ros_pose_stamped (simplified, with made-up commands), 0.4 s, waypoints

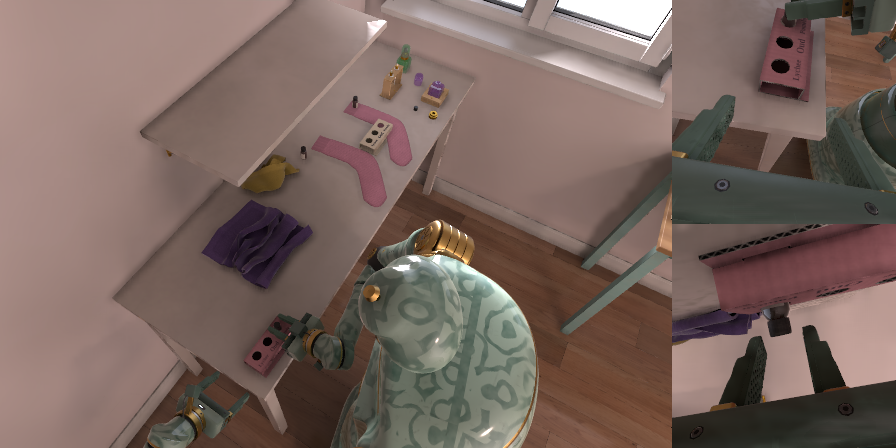R 416 -84 65, 89 -22 -40, 24 97 0, 33. L 457 112 87, -18 -80 -58, -97 23 -1, 83. Base. Camera 143 293 1226, 17 -53 -83, -94 -33 2
right_pose: {position: {x: 0.4156, y: -0.0844, z: 0.0646}, orientation: {x: 0.102, y: 0.832, z: -0.066, w: 0.542}}
right_gripper: {position: 0.0332}
left_pose: {position: {x: 0.4566, y: 0.1116, z: 0.0866}, orientation: {x: 0.550, y: -0.698, z: 0.288, w: 0.357}}
left_gripper: {position: 0.0826}
base: {forward: 0.0000, left: 0.0000, turn_left: 0.000}

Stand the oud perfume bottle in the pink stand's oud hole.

right_pose: {position: {x: 0.4333, y: -0.1377, z: 0.1089}, orientation: {x: 0.287, y: 0.842, z: 0.093, w: 0.448}}
right_gripper: {position: 0.0362}
left_pose: {position: {x: 0.4463, y: 0.1318, z: 0.0946}, orientation: {x: 0.571, y: -0.694, z: 0.280, w: 0.337}}
left_gripper: {position: 0.0732}
base: {forward: 0.0002, left: 0.0001, turn_left: 0.000}
